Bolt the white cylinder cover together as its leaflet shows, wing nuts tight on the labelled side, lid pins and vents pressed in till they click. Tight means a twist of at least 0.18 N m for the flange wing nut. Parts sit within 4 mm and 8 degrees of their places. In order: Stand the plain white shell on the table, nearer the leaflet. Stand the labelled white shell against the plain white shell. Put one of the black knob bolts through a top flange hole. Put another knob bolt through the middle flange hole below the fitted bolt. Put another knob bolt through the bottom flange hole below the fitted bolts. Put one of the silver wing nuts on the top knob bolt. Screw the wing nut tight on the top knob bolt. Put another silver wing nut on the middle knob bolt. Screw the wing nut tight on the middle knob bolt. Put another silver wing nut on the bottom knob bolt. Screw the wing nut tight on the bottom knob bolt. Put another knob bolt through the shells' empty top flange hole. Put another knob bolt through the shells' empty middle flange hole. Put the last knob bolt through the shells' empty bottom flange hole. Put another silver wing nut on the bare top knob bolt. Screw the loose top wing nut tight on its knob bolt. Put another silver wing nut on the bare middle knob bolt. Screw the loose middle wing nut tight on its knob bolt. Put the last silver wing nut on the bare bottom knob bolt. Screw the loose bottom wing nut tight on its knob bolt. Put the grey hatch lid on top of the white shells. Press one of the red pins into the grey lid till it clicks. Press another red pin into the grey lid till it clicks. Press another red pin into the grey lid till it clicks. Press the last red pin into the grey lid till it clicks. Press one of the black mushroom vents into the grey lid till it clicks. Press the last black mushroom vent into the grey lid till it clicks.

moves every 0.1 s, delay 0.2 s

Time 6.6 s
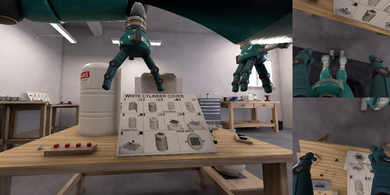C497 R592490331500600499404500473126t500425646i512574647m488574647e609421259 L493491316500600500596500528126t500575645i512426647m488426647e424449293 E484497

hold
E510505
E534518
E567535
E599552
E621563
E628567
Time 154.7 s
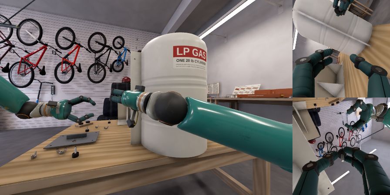C500 R470502345430488571431484429010t500486644i512513646m488513646e582526278 L434517363597501523508593464040t500529645i512472646m488472646e379465293 E516500

R467525532500499490500
R474522528499498491500
R483516521499498493500
R490510514500499495500
R496505507
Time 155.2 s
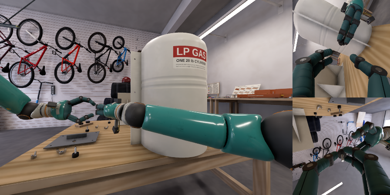C500 R450515361428500569431498428010t500486644i512513646m488513646e561519286 L434517363598500522508593465040t500529645i512472646m488472646e380467295 E516500

hold
hold
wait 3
R501501501
hold
hold
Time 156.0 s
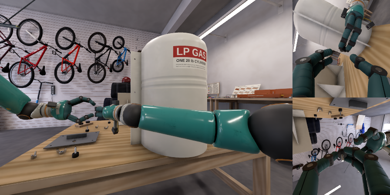C500 R449517363428502569431500428010t500486644i512513646m488513646e557517287 L434517363598500522508593465040t500529645i512472646m488472646e380467295 E516500

hold
L503500501t500498500i500501500m500501500
L506501503500500501500t500491498i500506499m500507499
L510502504499500502500t500497499i500502500m500502500
L513503505499499502500t500490497i500508498m500508498
L515503505t500504501i500499501m500498501
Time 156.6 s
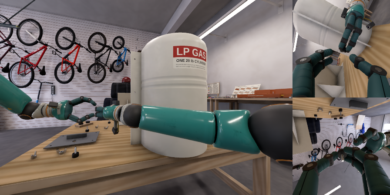C500 R449517363428502569431500428010t500486644i512513646m488513646e557517287 L436517364598501522507593465035t500526645i512473646m488474646e381467295 E516500

Rt500526487i500475487m500477488 L514502504500499501500
L513501504
L512500503
L509501502
L506501501
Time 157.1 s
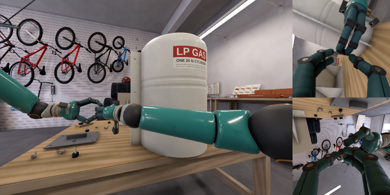C500 R449517363428502569431500428010t500485645i512513646m488512646e557517287 L443518366597503523506593464035t500526645i512475646m488474647e382467297 E516500

hold
hold
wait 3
L500499500
hold
hold
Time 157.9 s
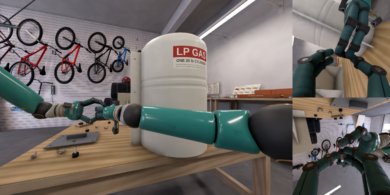C500 R449517363428502569431500428010t500485645i512513646m488512646e557517287 L446519367597503523506593464036t500527645i512474647m488474647e382467298 E516500

hold
Lt500496500i500505500m500505500
L500501500
Lt500496500i500505500m500505500
Lt500496500i500505500m500505500
Lt500496500i500505500m500505500
Lt500496500i500505500m500505500
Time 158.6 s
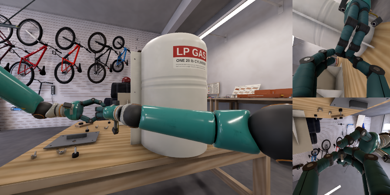C500 R449517363428502569431500428010t500485645i512513646m488512646e557517287 L446519367597503523506593464028t500524645i512479647m488478647e382467298 E516500

Lt500501500i500505500m500505500
Li500502500m500505500
Li500500499m500505500
Lm500506500
Lm500506500
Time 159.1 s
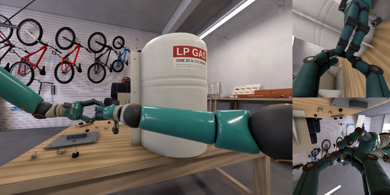C500 R449517363428502569431500428010t500485645i512513646m488512646e557517287 L446519367597503523506593464021t500522646i512484647m488486647e382467298 E516500

Lm500506500
Li500499500m500503499
Lt500492497i500505498m500505497
Rt500527486i500476488 Lt500481493i500513495m500512493
Lt500473487i500521491m500518490
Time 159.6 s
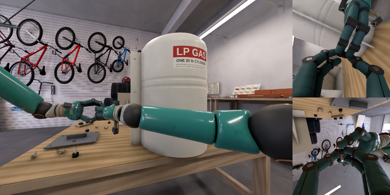C500 R449517363428502569431500428010t500485645i512513646m488512646e557517287 L446519367597503523506593464018t500523645i512483646m488493647e382467298 E516500

Lt500477489i500521491
Lt500481491i500522491m500507497
Li500523491
Lt500480491i500523490m500505498
Li500524489
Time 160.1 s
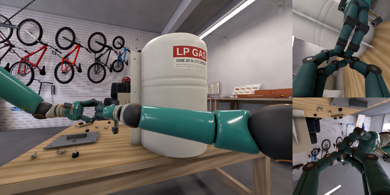C500 R449517363428501569431500428010t500485645i512513646m488512646e557517287 L446519367597503523506593464002t500515643i512484646m488508640e382467298 E516500

Lt500479490i500525489m500506497
Lt500478489i500526489m500506496
Lt500477489i500526488m500507496
Li500527488
Lt500476488
hold
Li500528487m500508495
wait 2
Rt500514494i500487494m500488495
Rt500501500i500499500m500499500
Rt500499500i500501500m500501500
Rt500498500i500502500m500502500
Rt500497499i500503499m500503499
Rt500492500i500509500m500508500
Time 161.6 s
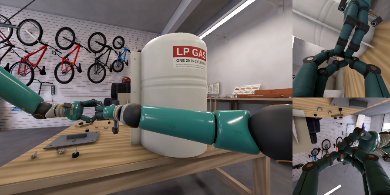C500 R449517363428501569431500428014t500483645i512515647m488514646e557517287 L446519367597503524506593464001t500515643i512484646m488509640e382467298 E516500

Ri500510500m500510500
Ri500509500
Ri500507500m500503500 Li500529486
hold
Ri500499500
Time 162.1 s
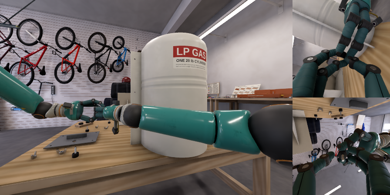C500 R449517363428502569431500428031t500476645i512524646m488523646e557517287 L446519367597503523506593464000t500514643i512484646m488509640e382467298 E516500

Ri500497500
R502499498
R505499495
R509500491
R513500487
R514500486
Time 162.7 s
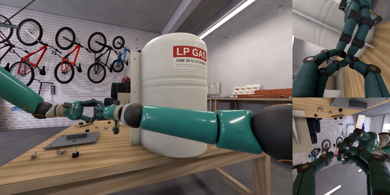C500 R450517362428502569431500428032t500475645i512525646m488524646e559517287 L446519367597503523506593464000t500514643i512484646m488509640e382467298 E516500

R511499489
R507500494
Lt500478489i500530485
hold
hold
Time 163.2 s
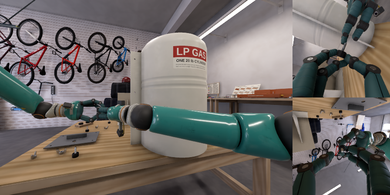C500 R456517357428502569431500428032t500475645i512525646m488524646e567519286 L446519367597503523506593464000t500514643i512484646m488509640e382467298 E516500

hold
hold
R499499500
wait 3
R498494499498501501500t500504500i500496500m500496500e500492504
R495487497496502502500 L501499501
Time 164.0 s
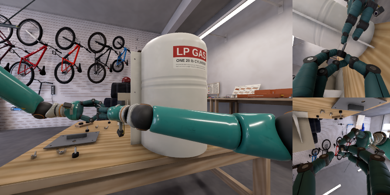C500 R456517357428502569431500428032t500475645i512525646m488524646e567519286 L446519367597503523506593464000t500514643i512485646m488509640e382467298 E516500

R490477496493503505500t500504500i500496500 L504495504499501499500
R485467494489505507500t500503500i500496500m500497500 L508490508499503498500
R480457492485508510500t500507498i500495499m500496499 L514481514499505497500
R478452491482510512500t500501500i500498500m500498500 L520472519498507496500
R478451491481513514500t500507498i500495499m500496499 L526463522498509495500
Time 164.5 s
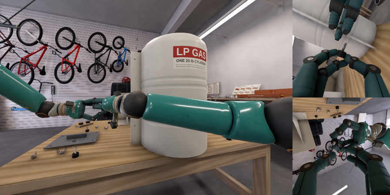C500 R452507355431505572428487432023t500480645i512520646m488520646e563512290 L448516369598502521506593463000t500514643i512485646m488509640e384467299 E516500

R480454492481515515500t500514495i500489497m500490497e453483501 L529457523499510495500
R484459492482517517500t500501500i500499500m500499500e451483497 L530453520499511497500t500478490i500530484
R489465493484519518500t500492503i500504502m500504502e452484493 L530451515499511498500
R496471494486521519500i500507502 L530448511500510499500
R502478497488523519500 L529448507501510500500
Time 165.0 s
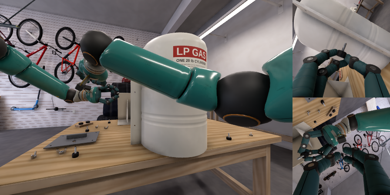C500 R441482351448516584424447463004t500491642i512511644m488512644e540502291 L462496380600495504506591459000t500514644i512485646m488509640e394467310 E516500

R510484499492524519500e471488490 L528448503502510501500e527482513
R517489501496524519500e481491493 L526451499502509502500
R526494504499524519500e488499494 L521458496502507502500
R533498505502525520500e493505495 L516467494502505501500
R540502507505524519500 L510480495501503500500
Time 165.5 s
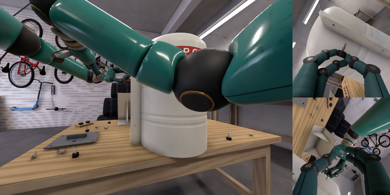C500 R445471350480521596443418505020t500481646i512518646m488518647e521496286 L477467382599497484497592460000t500514644i512485646m488509640e409459318 E516500

R546504508508522518500 L506491497501502500500t500477489i500531484m500508495
R550505509510520517500 L502497499
R551506509511518515500 L500499499500500500500
R546506508510515512500
R539505507509512510500e518510503
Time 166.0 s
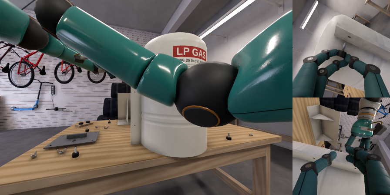C500 R469471354516510598481403513020t500481646i512518646m488518647e524502285 L483457380598499478493593463000t500514644i512485646m488509640e413455319 E516500

R527503505507508507500
R517502503504505504500
R508502502
R502500501501501500500
hold
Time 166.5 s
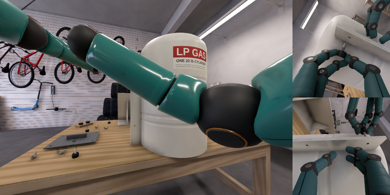C500 R488473357534501594500400501020t500481646i512518646m488518647e532509286 L483457380598499478493593463000t500515644i512485646m488509640e412455319 E516500

hold
R498500500 L499501497
R496501500501499500500 L498502493
R495500501 L499501493501500501500
R496500503 L501500495
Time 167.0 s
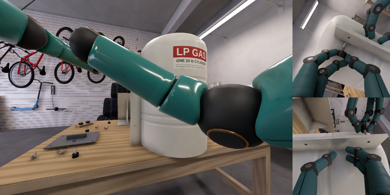C500 R488473357535500594500400500020t500481646i512518646m488518647e532509286 L482458379598499478493593463000t500515644i512485646m488509640e411455318 E516500

R497500503 L501500497
Li500532483
R500500501
hold
R500500500
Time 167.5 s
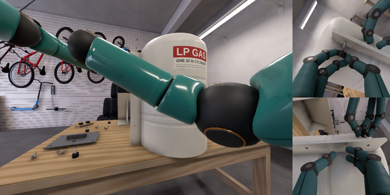C500 R486474358534499594500400499020t500481646i512518646m488518647e531508286 L482458377598500478492593464000t500515644i512485646m488509640e409454317 E516500

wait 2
L501500499
L502500498
L502500497
L501500497
L501500497
L501500497
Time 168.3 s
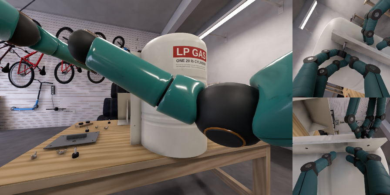C500 R486474358534499594500400499020t500481646i512518646m488518647e531508286 L483458376598500478492593463000t500515644i512485646m488509640e408453316 E516500

hold
hold
hold
L501500498
L501500496
R500500500501500500500 L502499494
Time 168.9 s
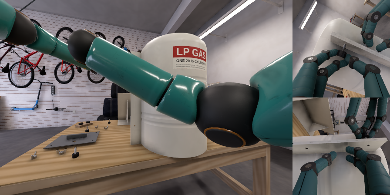C500 R486474358534499594500400499020t500481646i512518646m488518647e531508286 L483458375598500478492593464000t500515644i512485646m488509640e407453315 E516500

L502499493
L502500493
L501500495
hold
L500500499
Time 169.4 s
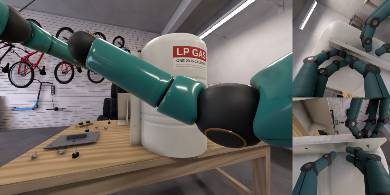C500 R486474358534498594500400498020t500481646i512518646m488518647e531508286 L484458372598499478492593463000t500515644i512485646m488509640e404452314 E516500

hold
hold
Lt500483493i500525488m500506496
Lt500494498i500509497m500502499
Lt500501500i500499500m500499500
Lt500502500i500498500m500498500
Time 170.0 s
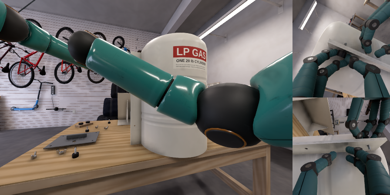C500 R486474358534498594500400498020t500481646i512518646m488518647e531508286 L484458372598499479492593464001t500515644i512485646m488509640e404452313 E516500

Lt500503500i500497500m500497500
Lt500504500i500497500m500496500
Lt500510501i500493500m500479504
Lt500512501i500495500m500476505
Lt500513501i500499500m500479505
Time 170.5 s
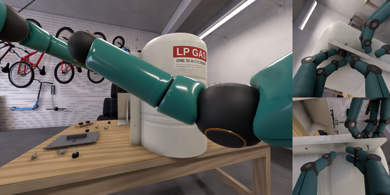C500 R486474358534498594500400498020t500481646i512518646m488518647e531508286 L484458372598499479492593464008t500517644i512480647m488505640e404452313 E516500

Lt500510501m500487503
Lt500508501
hold
L500501500t500505501
Lm500499500
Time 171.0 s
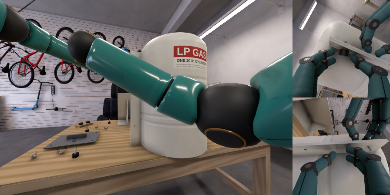C500 R486474358534498594500400498020t500481646i512518646m488518647e531508286 L484458372598499479493593464033t500529645i512478647m488480646e404452313 E516500

Lt500502501
hold
L501500499t500501501
Lt500500501
hold
Lt500499501
Rt500498500i500502500m500503500
R499500497t500493500i500507500m500507500 L499499500t500499501e501497499
R498500493 L496499501t500499500e501498500
R495500487 L490500503
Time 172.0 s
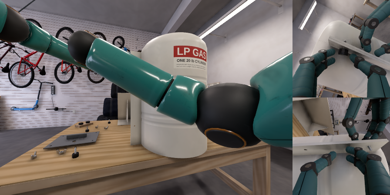C500 R486474358534498594500400498023t500479646i512519646m488520647e531508286 L484458372598500478492593464033t500528646i512478647m488478646e404452313 E516500

R493500483 L484500505t500497499
R494500485 L481500506t500495499
R496500489 L481500505
R498500494 L485500504
L491500503t500499500
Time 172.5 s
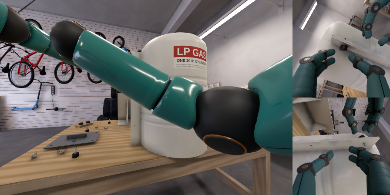C500 R484474351534498594500400498034t500474646i512525646m488525647e529510285 L477458374598500478492593463029t500525646i512478647m488478646e404452313 E516500

L496501501
hold
hold
hold
B501500502
B503500512
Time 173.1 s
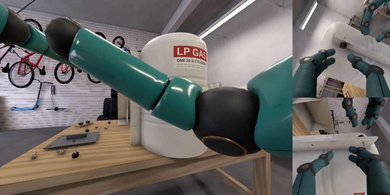C500 R484474350534498594500400498034t500474646i512525646m488525647e529510284 L473458375598500478492593464027t500523646i512478647m488478646e404453314 E516500

L500500501 B506500528
B510499544
B513499555
B515500563
B516500567
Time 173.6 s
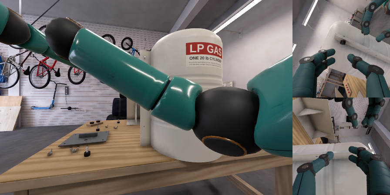C500 R483474350534498594500400498034t500474646i512525646m488525647e530510283 L473458375598500478492593464027t500523646i512478647m488478646e406453315 E516500

B516499566
B514499561
B512500551
B509500537
B505500522
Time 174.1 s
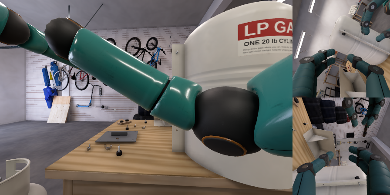C500 R484474350534498594500400498034t500474646i512525646m488525647e530510283 L473458375598500479492593463027t500523646i512478647m488478646e406453315 E516500

hold
hold
hold
hold
hold
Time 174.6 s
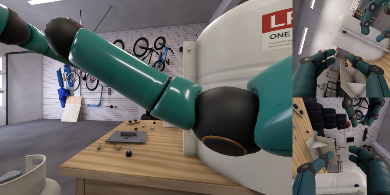C500 R483473350534498594500400498034t500474646i512525646m488525647e529510284 L473458375598500478492593464027t500523646i512478647m488478646e404453314 E516500

hold
R500503499498498498500
R501508499495495496500
R502514499491491494500
R502519498488488491500
R502525498485484489500
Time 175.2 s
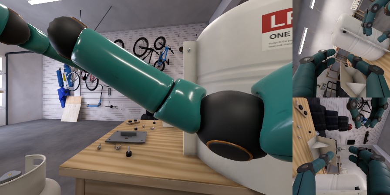C500 R484476350529502596496400503034t500474646i512525646m488525647e530511284 L473458375598500478492593463027t500523646i512478647m488478646e404453314 E516500

R502529498482481487500e524513500
R503530497480480486500e524509501
R502530497480480486500e521507501
R502531498480480485500
R502530499480480485500
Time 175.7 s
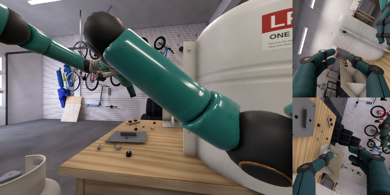C500 R484492348500529596467410528034t500474646i512525646m488525647e542519284 L473458375598500478492593463027t500523646i512478647m488478646e404453314 E516500

R502530498480480486500
R502531498480480486500
R501530499480480486500
R501530499480480486500
R501530499480480486500
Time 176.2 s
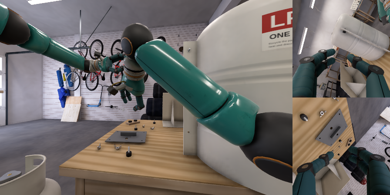C500 R485509347480565574431437537034t500474646i512525646m488525647e550520285 L473458375598500478492593463027t500523646i512478647m488478646e404453314 E516500

R500531499481480485500
R500531499480480485500
R500531498480480486500
R500530499481480486500
R499529499481481486500
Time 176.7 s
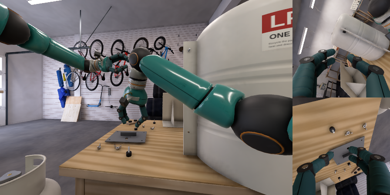C500 R485527346482592536406473522034t500474646i512525646m488525647e550513289 L473458375598500478492593463027t500523646i512478647m488478646e404453314 E516500

R499525499484484488500
R500521499487487491500
R501515500491491494500
R500509500495494496500
R500504500
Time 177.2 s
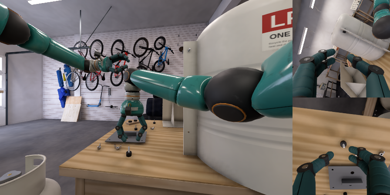C500 R485542344497600503400497496034t500474646i512525646m488525647e539501292 L473458375598500478492593463027t500523646i512478647m488478646e404453314 E516500

hold
hold
hold
hold
R497503499t500503499i500499500m500498500
R495506499t500509498i500494499m500494499
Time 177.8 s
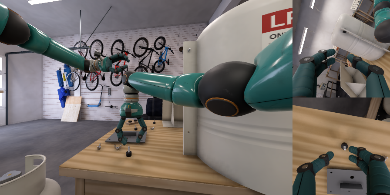C500 R485543344500600500400500493034t500474646i512525646m488525647e536499291 L473458375598500478492593463027t500523646i512478647m488478646e404453314 E516500

R495511499t500504499i500498499m500497499
R496515499t500509497i500493498m500493498
R497518499t500496501i500501501m500502501
R499518500
R500515500t500494502
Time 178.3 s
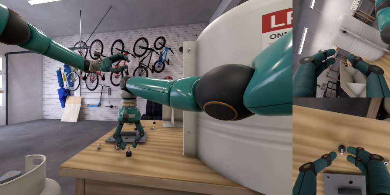C500 R483549344500600500400500493020t500482643i512520645m488519645e535500290 L473458375598500478492593463027t500523646i512478647m488478646e404453314 E516500

R500510500
hold
hold
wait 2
R501501500
hold
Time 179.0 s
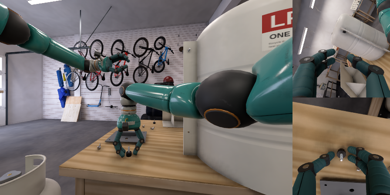C500 R483554344500600500400500493029t500476645i512522647m488523647e534503289 L473458375598500478492593463027t500523646i512478647m488478646e404453314 E516500

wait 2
Rt500505500i500495500m500495500
hold
Rt500505500i500495500m500494500
Rt500505500i500495500m500495500
Rt500505500i500495500m500495500
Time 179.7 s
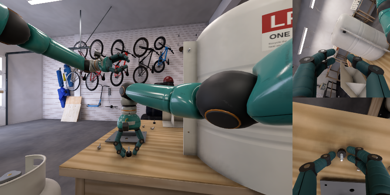C500 R483554344499600500400499493023t500479645i512519647m488521647e534503289 L473458375598500478492593463027t500523646i512478647m488478646e404453314 E516500

Rt500505500i500495500m500495500
Rt500499500i500499500m500495500
Rm500494500
Rt500513495i500490496m500492497
Rt500525488i500482492m500485493
